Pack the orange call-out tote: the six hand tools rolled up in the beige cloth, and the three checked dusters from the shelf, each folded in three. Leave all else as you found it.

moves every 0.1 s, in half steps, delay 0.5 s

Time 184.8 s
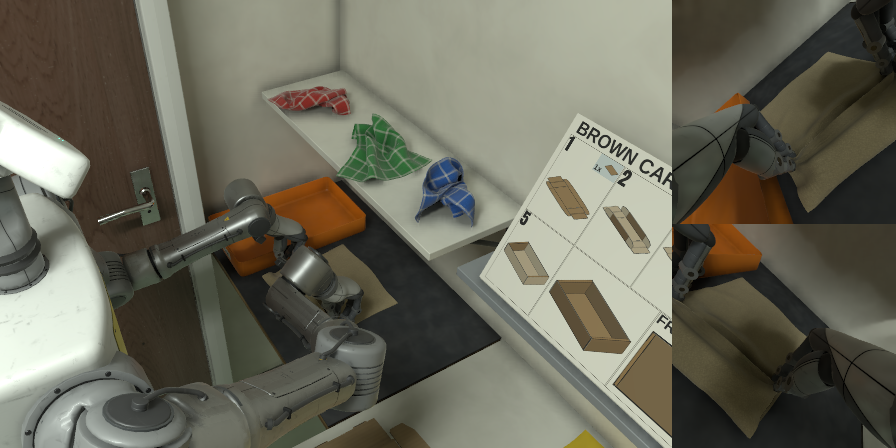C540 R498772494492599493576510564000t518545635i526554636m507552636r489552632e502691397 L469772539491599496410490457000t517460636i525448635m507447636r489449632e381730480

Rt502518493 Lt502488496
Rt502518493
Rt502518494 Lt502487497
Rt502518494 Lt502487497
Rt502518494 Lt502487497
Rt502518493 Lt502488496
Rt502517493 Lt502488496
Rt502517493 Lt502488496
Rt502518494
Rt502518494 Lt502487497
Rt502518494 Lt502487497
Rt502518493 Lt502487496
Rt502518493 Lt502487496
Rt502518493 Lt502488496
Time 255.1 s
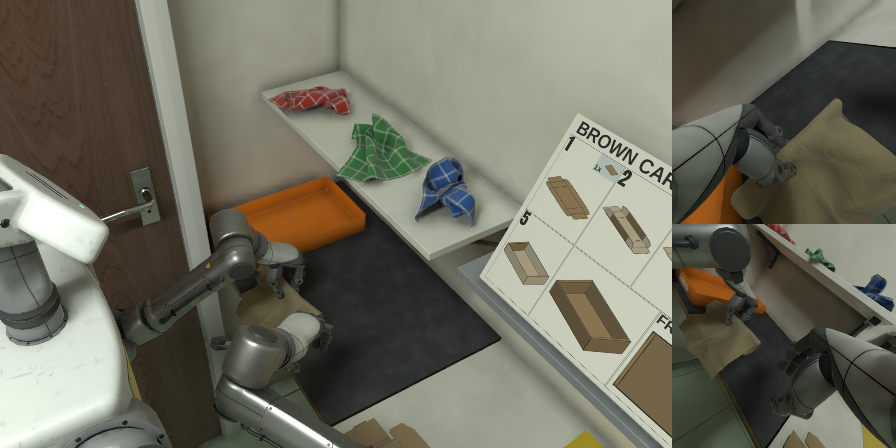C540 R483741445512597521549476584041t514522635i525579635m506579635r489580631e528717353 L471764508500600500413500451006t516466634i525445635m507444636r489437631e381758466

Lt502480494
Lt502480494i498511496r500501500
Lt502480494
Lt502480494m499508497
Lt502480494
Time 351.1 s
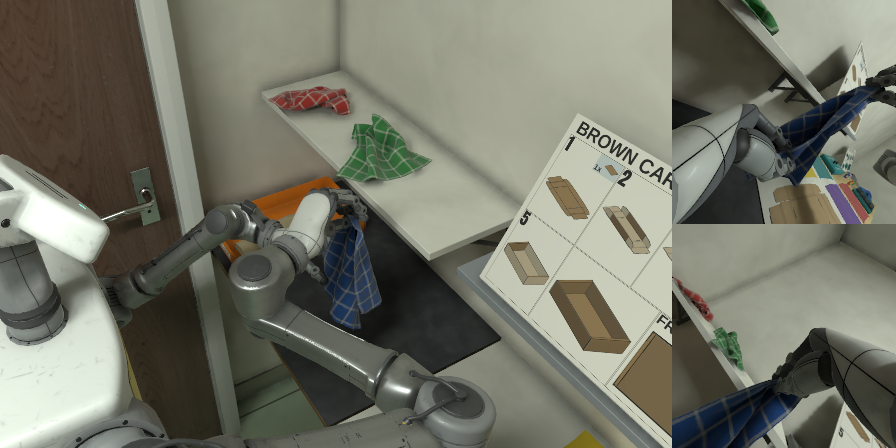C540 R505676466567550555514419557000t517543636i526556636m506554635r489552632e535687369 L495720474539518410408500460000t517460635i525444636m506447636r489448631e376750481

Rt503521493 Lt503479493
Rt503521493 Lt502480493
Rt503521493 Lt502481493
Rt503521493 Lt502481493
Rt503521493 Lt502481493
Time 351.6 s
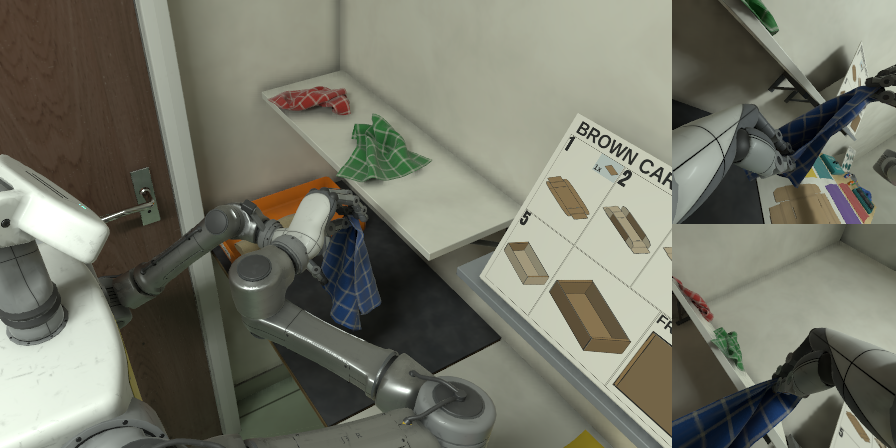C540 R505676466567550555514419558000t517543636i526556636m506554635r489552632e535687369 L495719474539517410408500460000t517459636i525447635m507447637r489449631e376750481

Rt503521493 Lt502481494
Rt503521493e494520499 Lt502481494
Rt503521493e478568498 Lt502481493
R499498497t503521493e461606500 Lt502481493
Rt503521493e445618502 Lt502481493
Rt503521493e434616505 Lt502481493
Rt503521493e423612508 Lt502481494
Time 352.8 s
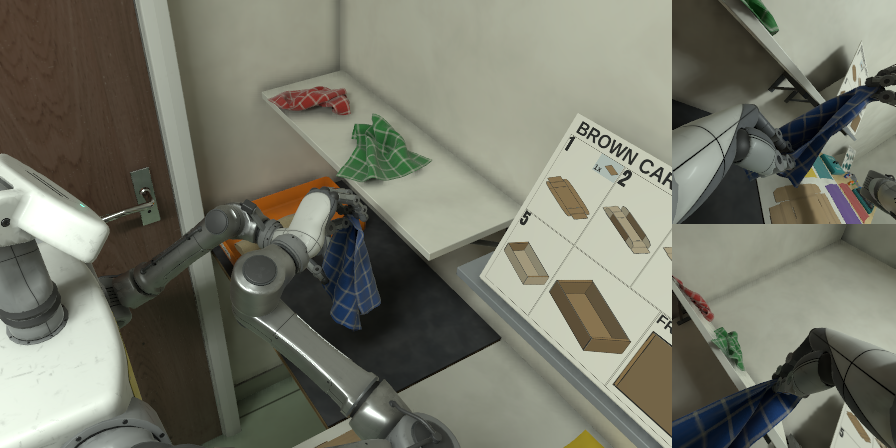C540 R505676466566551554514420558000t517543636i526556636m506554635r489552632e524712371 L495719474539518410408500460000t517457636i525446636m506447636r489449631e376750481

Rt503521493 Lt502481493
Rt503521493 Lt502481493
Rt503521493 Lt502481493
Rt503521493 Lt502481493
Rt503521493 Lt502481493
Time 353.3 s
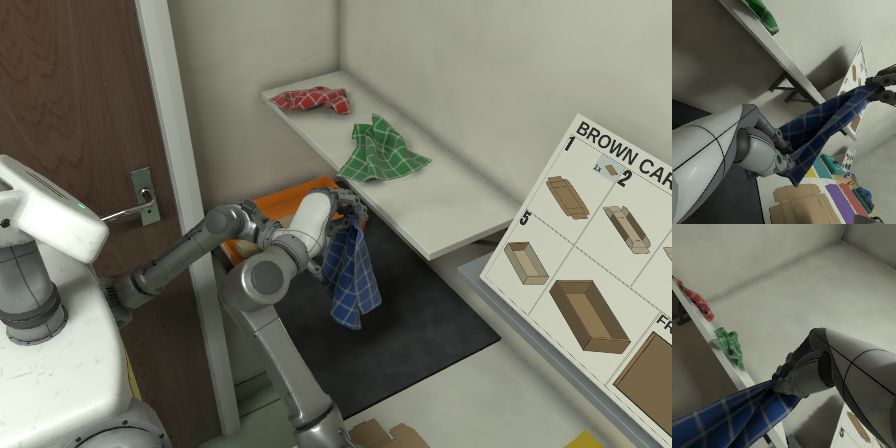C540 R505676466566551554514420558000t517543636i526556636m506554635r489552632e497736376 L495719474539518410408500460000t517457636i525446636m506447636r489449631e376750481

Rt503521493 Lt502481494
Rt503521493 Lt502481494
Rt503521493 Lt502481493
Rt503521493 Lt502481493
Rt503521493 Lt502482493
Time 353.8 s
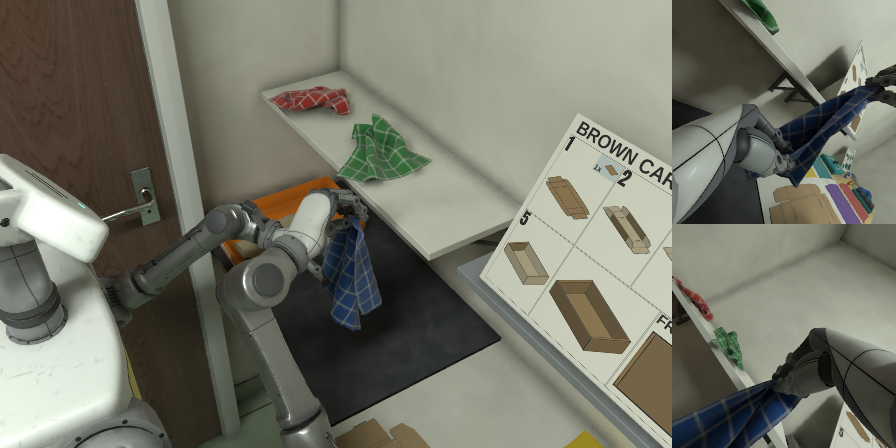C540 R505676466567550555514419558000t517543636i526556636m506554635r489552632e494738376 L495720474539517410408500460000t517457635i525446636m506447636r489449631e376750481

Rt503521493 Lt502481493
R501498494t503521493 L499498497502500501500t502481493
R505502487501502503500t503521493e512500491 L500498496506496501500t502481494
R508506479t503521493e524496484 L500496496512492503500t502481494
R511510474498502503500t503521493e536492475 L500496496515490502500t502481494
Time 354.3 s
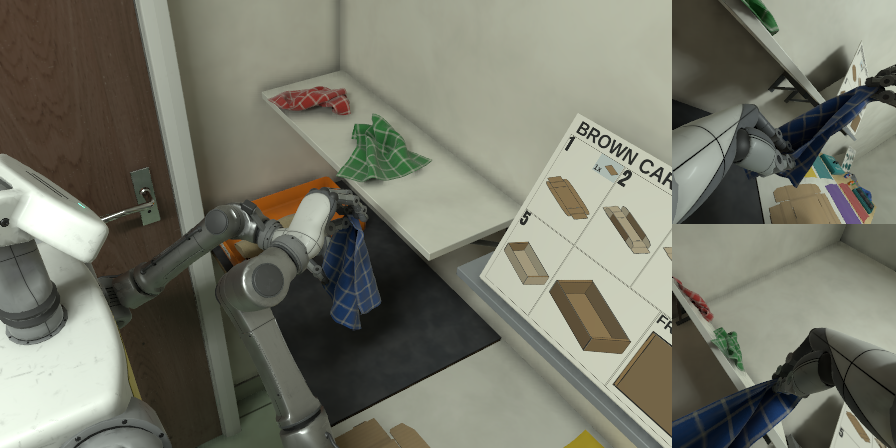C540 R505676466567550555514419557000t517543636i526556636m506554635r489552632e494738376 L495720474539518410408500460000t517457636i525446636m506447636r489449631e376750481

R515512472498502503500t503521493e544486470 L500494496517490503500t502481493
R516512470499504506500t503521493e546484467 L501496494520488505500t502482493
R517514468499504506500t503521493e547484465 L501496494522488506500t502482493
R518516466499504506500t503521493e546482462 L501496494523488504500t502481493
R518516466497504505500t503521493e540488461 L501496494523486504500t502481494
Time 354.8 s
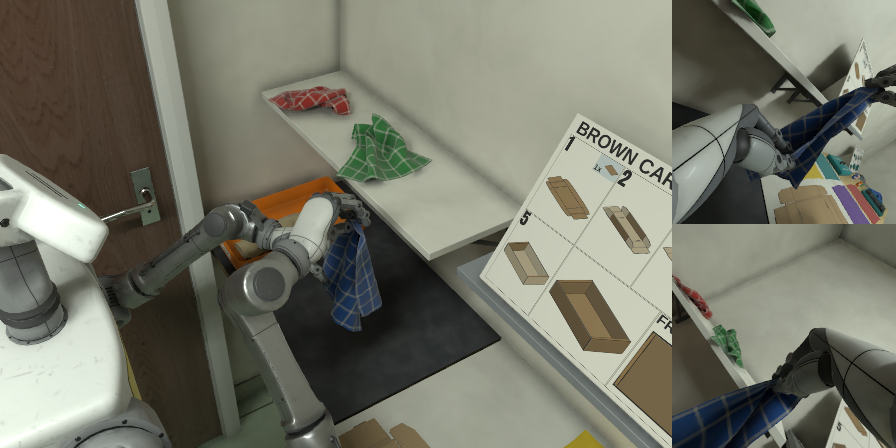C540 R506677463567551554516419557000t517543636i526556636m506554635r489552632e496738374 L495720474542523413410501457000t517457636i525446636m506446636r489449631e376750481

R518516466497504505500t503521493e522498464 L501494494523486504500t502481494
R516518465499502506500t503521493e507510465 L501494491523486504500t502481493
R515520467499502506500t503521493e500514465 L502494489523486504500t502481493
R517520468499504506500t503521493e498514464 L503496488526488504500t502481493
R517522468500502507500t503521493 L503496488527488505500t502481493
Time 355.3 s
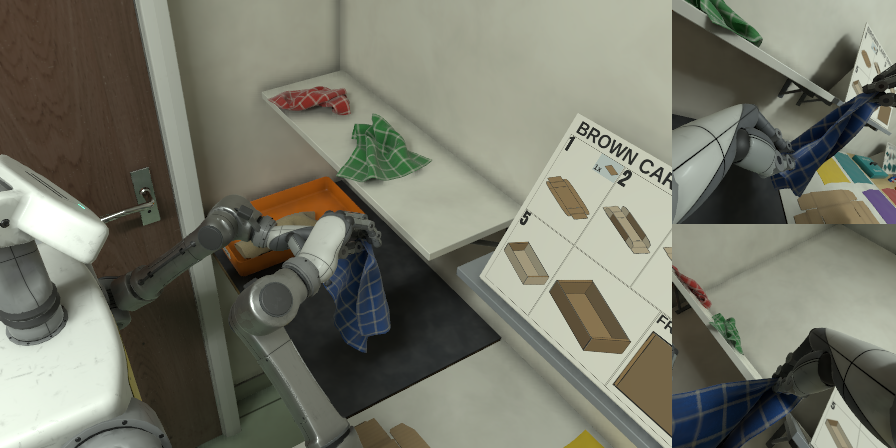C540 R511682455566555551521421558000t517543636i526556636m506554635r489552632e508734365 L496720474550541424415507448000t517458635i525446636m506447636r489449631e376750481

R516526465500502507500t503521493 L502496485528488503500t502481493
R516528465500502507500t503521493 L504494481528488503500t502481493
R516528465500500507500t503521493 L504494481531488502500t502481493
R518528466502498508500t503521493 L506496483531488502500t502481493
R517530468502500508500t503521493 L507496481530488504500t502481493
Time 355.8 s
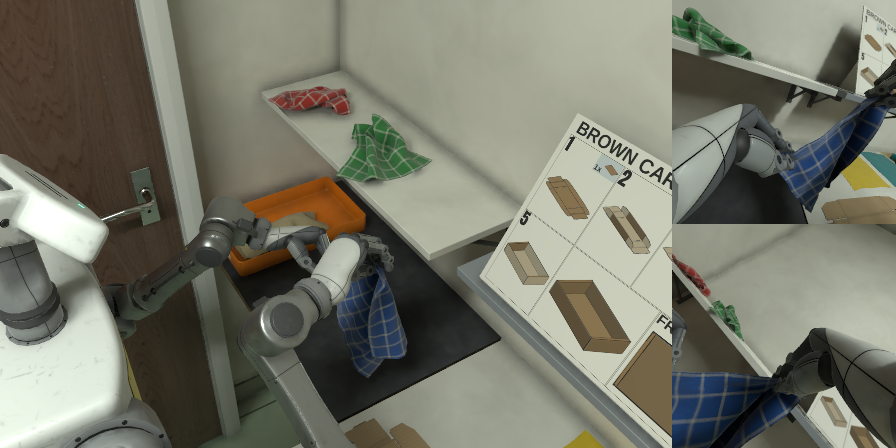C540 R516688447564560549527423558000t517543636i526556636m506554635r489552632e510736355 L497720473557558442422516440000t517457636i525446636m506447636r489449631e380752478

R514528469502500508500t503521493 L508496479530490504500t502481493
R513528470502500508500t503521493e497508447 L505498480528490503500t502481493
R515526472500500507500t503521493e496506449 L505498480528492503500t502481493
R515526472500500507500t503521493e492508451 L507496481528492503500t502481493
R514526473502498508500t503521493 L508496479528494503500t502481493
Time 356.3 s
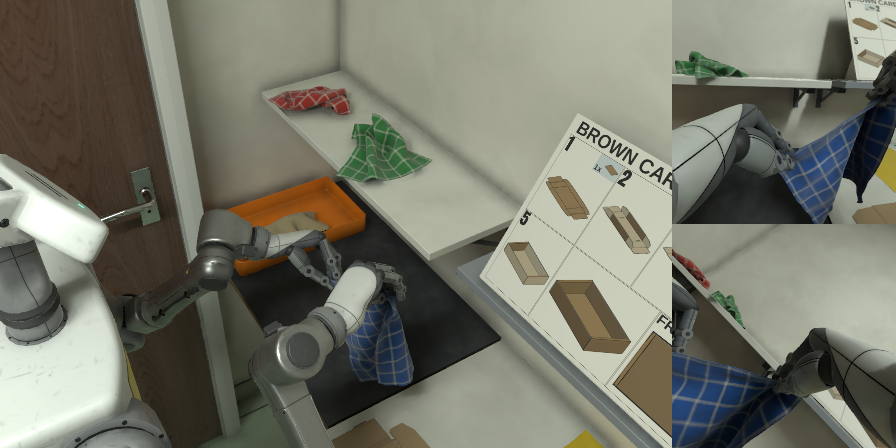C540 R520696438559564550532425558000t517543636i526556636m506554635r489552632e508741341 L498720470561573468429532437000t517457635i525446636m506447636r489449631e386754473

R514528473502498508500t503521493 L507494476528494503500t502481493
R514526473502500508500t503521493 L508490475530494504500t502481493
R514526473502500508500t503521493 L508492475530494504500t502481493
R513526475502500508500t503521493 L508492475528496503500t502481493
R512526477502500508500t503521493 L507492476526496504500t502481493
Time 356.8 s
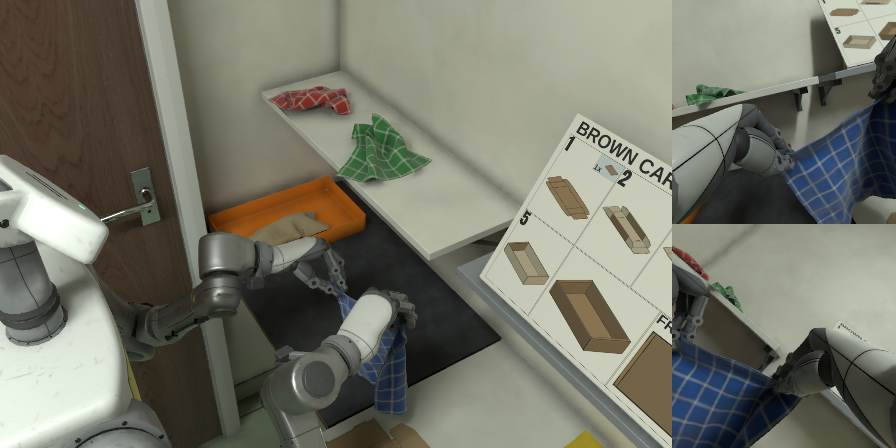C540 R524704431554567550538427557000t517543636i526556636m506554635r489552632e505744328 L500719466560580494433546442000t517457635i525446636m506447636r489449631e394756470

R511522478503500507500t503521493e496492456 L505492480523498504500t502481493
R509518482501500505500t503521493e504486458 L504494481521498503500t502481493
R507514485501500505500t503521493e501492471 L504494486518498501500t502481493
R503512490t503521493e495498481 L502496489511498502500t502481494
Rt503521493e497500489 L500498496504500500500t502481493
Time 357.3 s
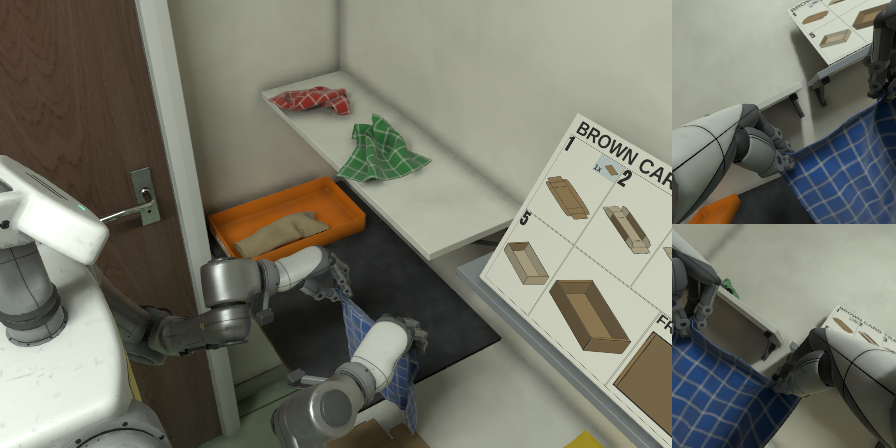C540 R528712424548571552544429556000t517543636i526556636m506554635r489552632e500746313 L502717460557579521434560454000t517457635i525446636m506447636r489449631e404755467

R499498497t503521493 Lt502481493
R498498499t503521493 L497498501500500500500t502481493
Rt503521493 Lt502481493
Rt503521493 Lt502481493
Rt503521493 Lt502481493
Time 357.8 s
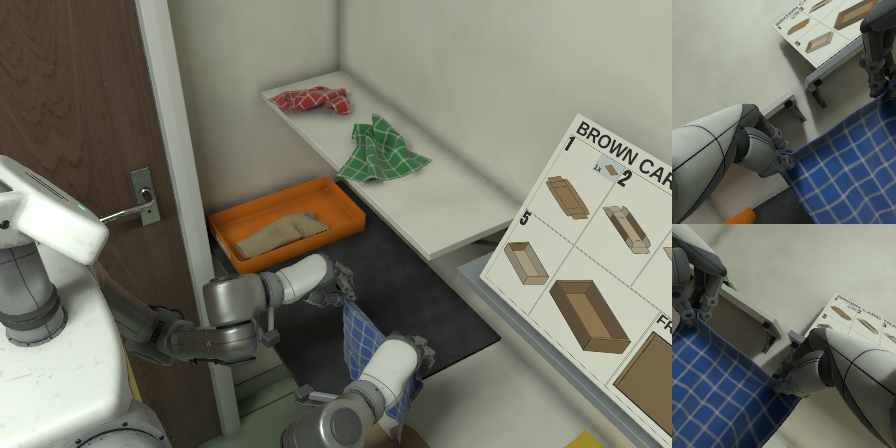C540 R530716421545572553546430555000t517543636i526556636m506554635r489552632e499745306 L504716458555577532434564461000t517457636i525446636m506447636r489449631e407754467

Rt503521493 Lt502481493
R497498501t503521493 L496500502t502481493
R496498502t503521493 Lt502481493
Rt503521493 Lt502481493
Rt503521493 Lt502481493
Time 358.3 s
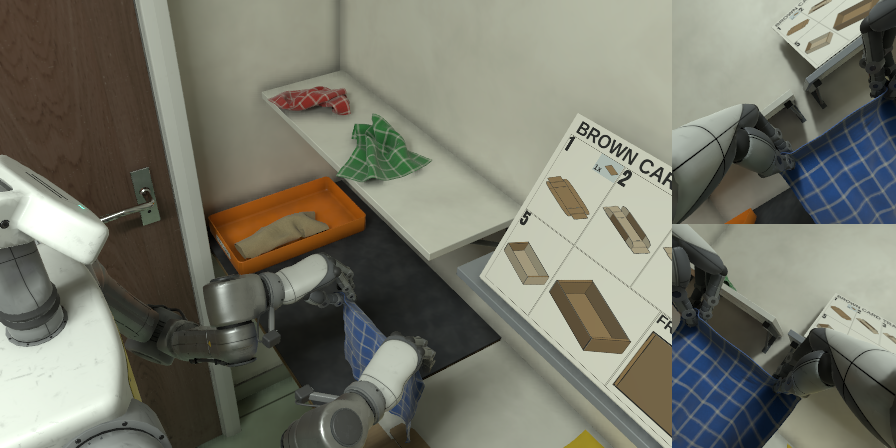C540 R530716420545572553546430555000t517543636i526556636m506554635r489552632e499744306 L504716458555577533434564461000t517457635i525446636m506447636r489449631e408754467

Rt503521493 Lt502481493
Rt503521493 Lt502481493
Rt503521493 Lt502481493
Rt503521493 Lt502481493
Rt503521493 Lt502481493
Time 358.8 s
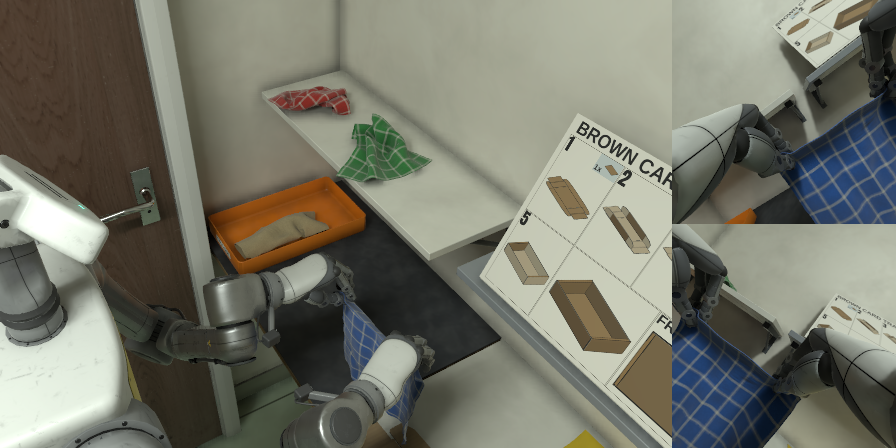C540 R530716421545572553546430555000t517543636i526556636m506554635r489552632e499745306 L504716458555577533434564461000t517457635i525446636m506447636r489449631e407754467

Rt503521493 Lt502481493
Rt503521493 Lt502481493
Rt503521493 Lt502481493
Rt503521493 Lt502481493
Rt503521493 Lt502481493
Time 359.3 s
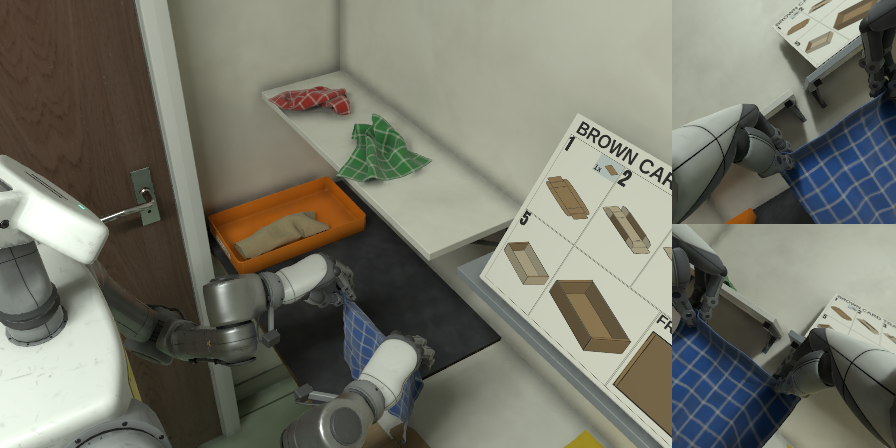C540 R530716421545572553546430555000t517543636i526556636m506554635r489552632e499745306 L504716458555577533434564461000t517457635i525446636m506447636r489449631e407754467

Rt503521493 Lt502481493
Rt503521493 Lt502481493
Rt503521493 Lt502481493 B501500503
Rt503521493 Lt502481493 B504501511
Rt503521493 Lt502481493 B508502523
Rt503521493 Lt502481493 B513503536
Rt503521493 Lt502481493 B517504547
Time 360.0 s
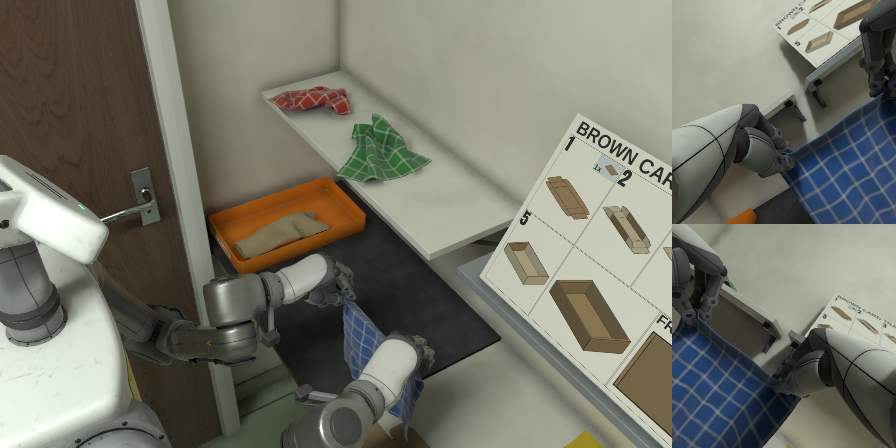C540 R530716421545572553546430555000t517543636i526556636m506554635r489552632e499745306 L504716458555577533434564461000t517457635i525446636m506447636r489449631e407754467

Rt503521493 Lt502481493 B520505557
Rt503521493 Lt502481493 B523506565
Rt503521493 Lt502481493 B525507571
Rt503521493 Lt502481493 B526508575
Rt503521493 Lt502481493 B527508577
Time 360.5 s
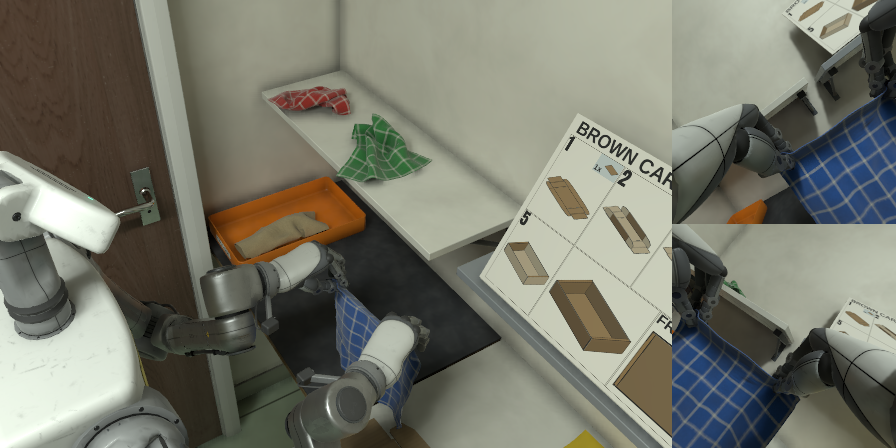C540 R528716434540572557542430558000t517543636i526556636m506554635r489552632e506745315 L499716469552577537437564456000t517457635i525446636m506447636r489449631e403754470

R496498500500498500500t503521493 Lt502481493 B527507577
Rt503521493 Lt502482493 B526507575
R498498496500500500500t503521493 Lt502482493 B525507570
R498496496t503521493 Lt502481493 B523506563
Rt503521493 Lt502481494 B519505555
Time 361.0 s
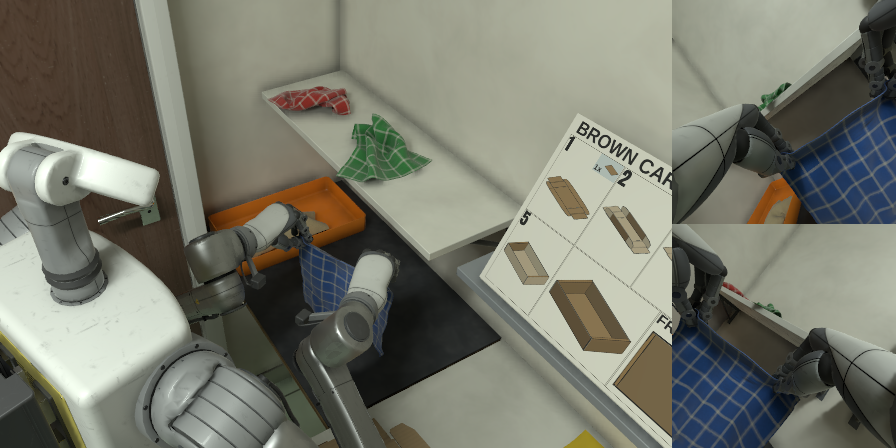C540 R515716480523572566524430568000t517543636i526556636m506554635r489552632e528745361 L477716505540577550452564440000t517457635i525446636m506447636r489449631e383754479

Rt503521493 Lt502481494 B515504545
Rt503521493 Lt502481494 B512503534
Rt503521493 Lt502482493 B508502521
Rt503521493 Lt502482493 B503501509
Rt503521493 L499498497t502482493
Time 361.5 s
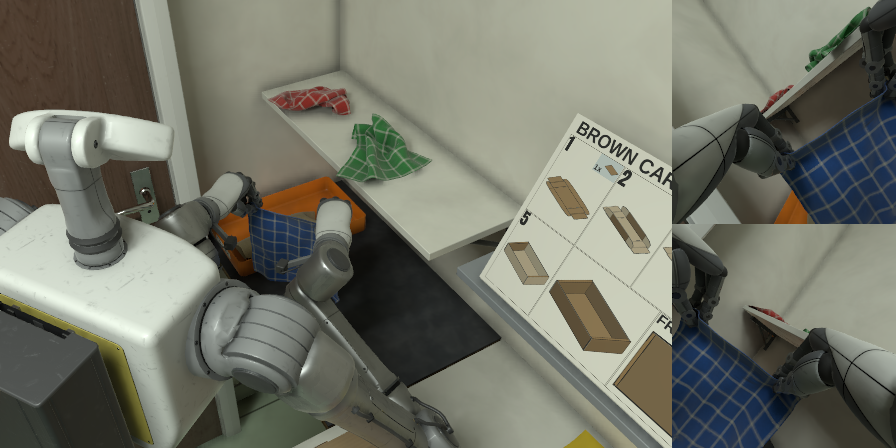C540 R493716515505572569506431572000t517543636i526556636m506554635r489552632e535744403 L450716530526577558469564430000t517457635i525446636m506448636r489449631e366754481

Rt503521493 Lt502482493
Rt503521493 Lt502481493
Rt503521493 Lt502481494
Rt503521493 Lt502481494
Rt503521493 Lt502481494
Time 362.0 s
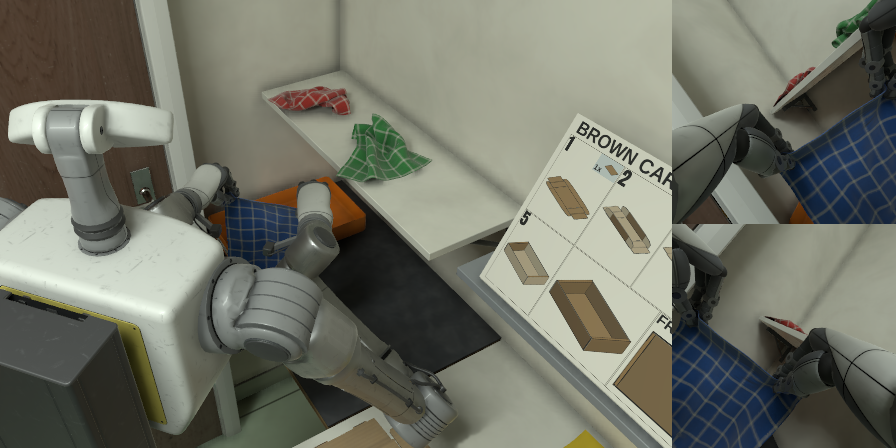C540 R485716524500572570501430572000t517543636i526556636m506554635r489552632e535744415 L441716535522577560474564428000t517457635i525446636m506448636r489449631e361754481

Rt503521493 Lt502482493
Rt503521493 Lt502482493
Rt503521493 Lt502482493
Rt503521493 Lt502481493
Rt503521493 Lt502481493
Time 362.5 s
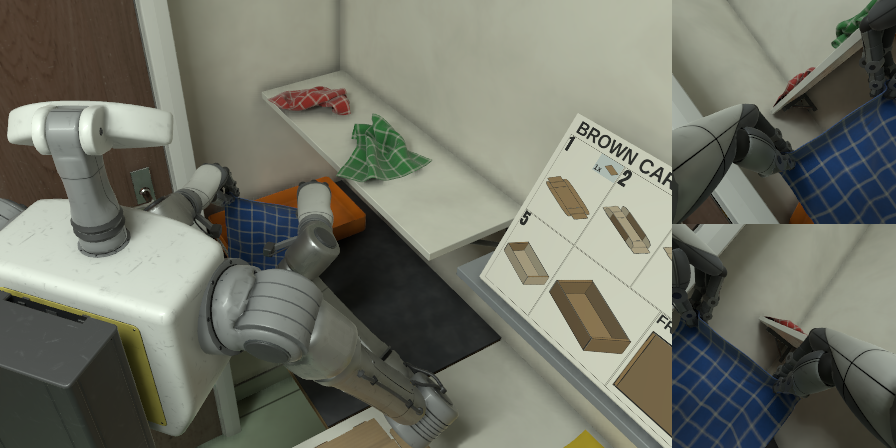C540 R485716523500572570501430572000t517543636i526556636m506554635r489552632e535744415 L441716535522577560474564428000t517457636i525445636m506447636r489449631e361754481

Rt503521493 Lt502481493
Rt503521493 Lt502481493
Rt503521493 Lt502481493
Rt503521493 Lt502481493
Rt503521493 Lt502481493
